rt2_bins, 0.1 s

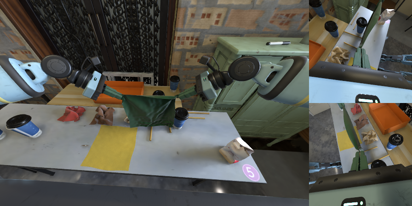R 499 -95 340, 13 73 -67, 99 -17 0, 2. L 494 179 332, 16 -72 -67, -97 -22 0, 2. Base. Head 3 45. Camera 162 4 628, 71 4 -71, 5 -100 0

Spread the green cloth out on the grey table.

0 128 128 128 128 128 128 243 128 128 128 128 128 128 247 128 128 128 128 128
